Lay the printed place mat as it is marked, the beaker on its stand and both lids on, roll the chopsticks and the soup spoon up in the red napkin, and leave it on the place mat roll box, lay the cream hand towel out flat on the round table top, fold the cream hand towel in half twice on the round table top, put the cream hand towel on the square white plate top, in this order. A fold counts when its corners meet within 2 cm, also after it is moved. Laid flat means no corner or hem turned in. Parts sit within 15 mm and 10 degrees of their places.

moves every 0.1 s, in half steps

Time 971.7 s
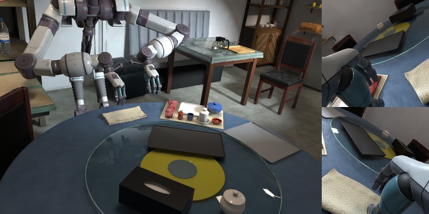C526 R453671620508599488554486417036t522530653i530587654m506587654e319635634 L502666657513597481447523581042t521473653i530411654m506411654e546596781

R527510530t499500500i500499500m500499500e534510501 L515496533t500502500i500498500m500498500
R528508532504500502500t500501500i500499500 L510496534496500498500t500506500i500495500m500494500
R528508532t500497500m500499500 L507496533496500498500t500507500i500494500m500493500
R528508532504500502500t500499500 L503498534495500496500e502486532
R528510532 L499500534495500496500m500498500
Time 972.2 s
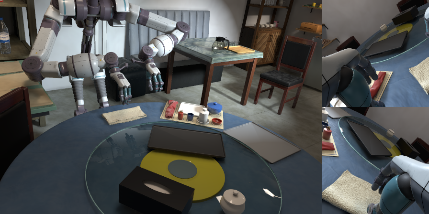C526 R460673628506599492554490416033t521531653i530585654m506586654e328639636 L504665666515596477447527581055t521480653i530404654m506404654e546593791

R527508530502500503500 L495500532495500496500
R527510530 L495502532496500498500
R528508532503500501500e535508506 L493502533495500496500
R528510532504500502500 L493500533493500497500
R527508530504500502500 L492500532493500497500
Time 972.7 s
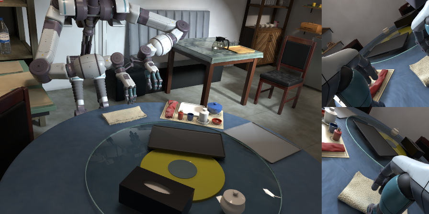C526 R467675636504600494554493416033t521531653i530585654m506585654e337642637 L502665674518594472448533579056t521480653i530404654m506404654e545592798

R528508532 L495500532495500496500
R525510527503500501500 L495502532495500496500
R523512524 L492502532495500496500
R518516517501500502500 L493502533495500496500
R515516516 L493500533493500497500
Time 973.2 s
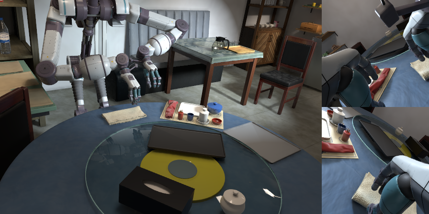C526 R473678642503600495554495416033t521531653i530585654m506585654e344645641 L501665682521592468450538577056t521480653i530404654m506404654e544591806

R512518511e512504504 L493500533493500497500
R510520508 L494502530495500496500
R509520506 L493502526496500498500
R508516505 L494502520496500498500
R505512504 L498500516
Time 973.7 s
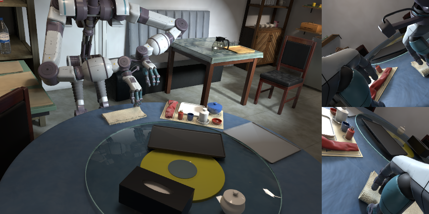C526 R475683644503600495554495416033t521531653i530585654m506585654e347646642 L499665688524590464451543575056t521480653i530404654m506404654e543590812

R504506502 L499500510499500498500
hold
hold
R499502498
hold
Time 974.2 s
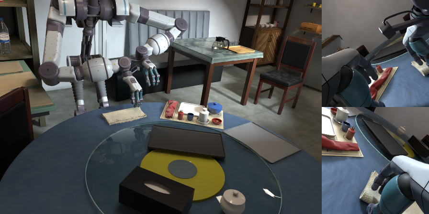C526 R475684644503600495554495416033t521531653i530585654m506585654e347647643 L499665689524590464451543575056t521480653i530404654m506404654e543590813

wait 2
R500502500
R500506500
R500510500
R500512500
R501512502
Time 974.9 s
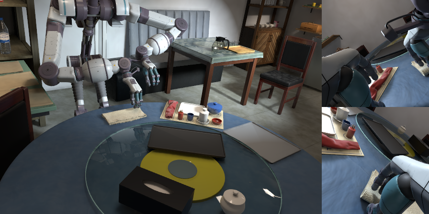C526 R475685644503600496554495416033t521531653i530585654m506585654e347647643 L499665689524590464451543575056t521480653i530404654m506404654e543590813

R501512502
R500512500
R499512498
R499512498
R500512500
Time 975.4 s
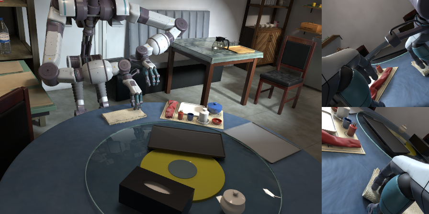C526 R475688644503600496554495416033t521531653i530585654m506585654e346648644 L499665689524590464451543575056t521480653i530404654m506404654e543590813

R500510500
R500508500
R500506500
Re499496496
Rm500500501
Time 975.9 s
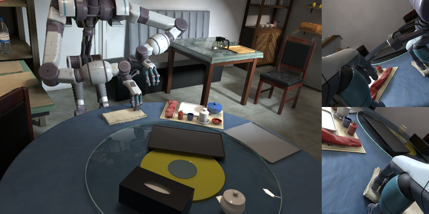C526 R475690644503600495554494416033t521531653i530585654m506585654e346649644 L499665689524590464451543575056t521480653i530404654m506404654e543590813

hold
hold
R500504500499500498500t500502500i500498500m500498500 L500500500
R502504499496500498500m500499500
R502506499495500496500t500500501i500500501m500499500
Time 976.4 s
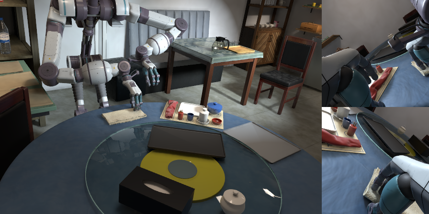C526 R476690644504600493554492416030t521533653i530583654m506583654e346648644 L499665689524590464451543575056t521480653i530404654m506404654e543590813

R502504496496500498500t500502500i500497500m500496500
R502504496t500504500i500496500m500496500
R504506495t500505500i500495500m500495500
R504504495500500500500i500496500m500496500
R502504496t500504500i500495500m500495500
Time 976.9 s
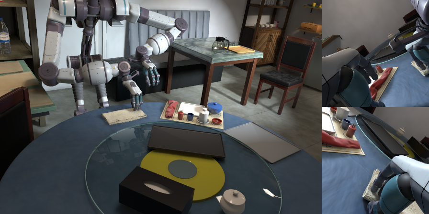C526 R476690643505600492554490417020t522537653i530577655m506578654e346649644 L499665689524590464451543575056t521480653i530404654m506404654e543590813

R502504496t500504500
R502504496t500504500i500496500m500496500
R502504496t500504500m500496500
R502504496t500504499i500497499m500499500
R502504496t501512496i500492497m500496498
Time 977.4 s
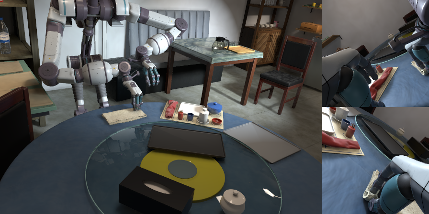C526 R477690642505599491554490417010t522542653i530573654m506573654e346648644 L499665689524590464451543575056t521480653i530404654m506404654e543590813

R502504496t502519493i499487495m500493497
Rt502518494i499487496
R502502499
hold
Ri500489496
Rt502515495m501497499
hold
Rm500496499
Ri500488496
hold
Rt502516495
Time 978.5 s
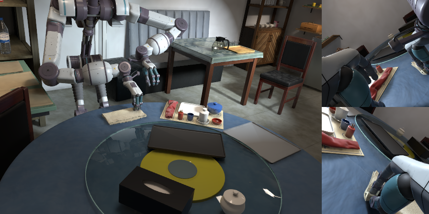C526 R477690641505599492554490417000t522548652i530569654m506568653e346648644 L499665689524590464451543575056t521480653i530404654m506404654e543590813

hold
Ri499488495m501496498
Rt502516494i499487495
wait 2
R500502500
R500500500m500495499
R498496501
R497494502
R495492503t502517494i499486495
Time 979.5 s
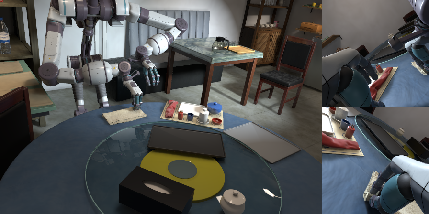C526 R477689641505600492554490417000t522549652i530569654m506567653e346648644 L499665689524590464451543575056t521480653i530404654m506404654e543590813

R492492505500496500500
R488492508500492500500
R485496510500488500500m500495498
R482498512500486500500i500486495e471488488
R478498514500484500500e465486487
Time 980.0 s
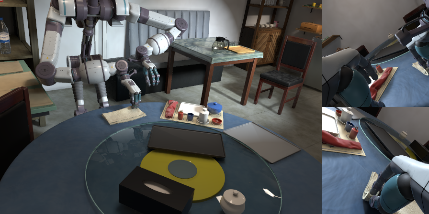C526 R474688644506599492560490421000t522548652i530569654m506567653e342647642 L499665689524590464451543575056t521480653i530404654m506404654e543590813

R475498514500482500500t502518494e464486488
R475500514502482499500e462488489
R477502513502482499500t502519493i499486495
R476500511502482499500m500495498
R475500509500482500500
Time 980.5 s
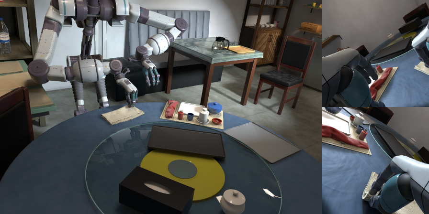C526 R468687647508599493572490431000t522548653i530568655m506566654e332644639 L499665689524590464451543575056t521480653i530404654m506404654e543590813

R474500508500482500500i499485494
R475500509500482500500t502520493
R474500508503482501500
R474500508503482501500
R476502506500484500500m501495497
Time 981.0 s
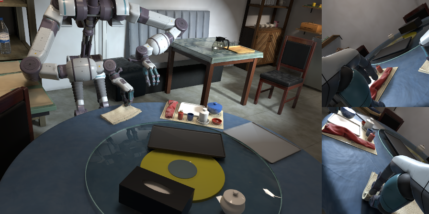C526 R461687649508599494582490443000t522548653i531568655m506566654e323639637 L499665689524590464451543575056t521480653i530404654m506404654e543590813

R478502507500484500500
R483500506500488500500
R487500502500492500500
hold
R498500501503498501500
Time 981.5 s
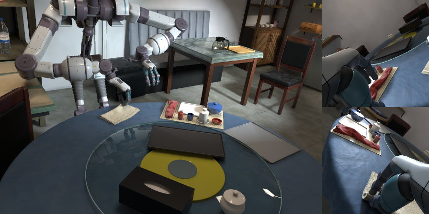C526 R457687650509599494587489451000t522548653i531568655m506566653e317637636 L499665689524590464451543575056t521480653i530404654m506404654e543590813

R500500500
Re501492494
hold
hold
hold
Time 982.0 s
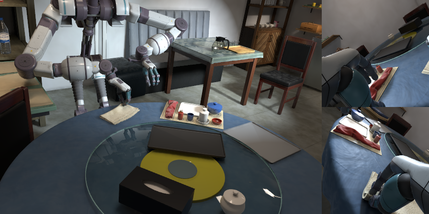C526 R457687650509600496587490451000t522548653i531568655m506566653e317636635 L499665689524590464451543575056t521480653i530404654m506404654e543590813

R497500499500498500500
R496500501500496500500
R488500500500492500500
R484500501500490500500
R478500500500486500500
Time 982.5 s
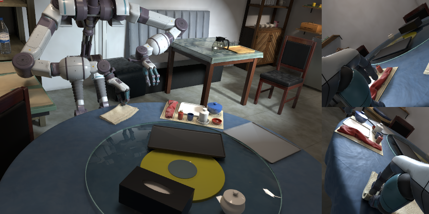C526 R455687650509600496589490456000t522548653i531568655m506566653e315634634 L499665689524590464451543575056t521480653i530404654m506404654e543590813

R477500501500484500500m500495498
R474500500500482500500
R474500500500482500500
R473502499500482500500
R473502499500482500500
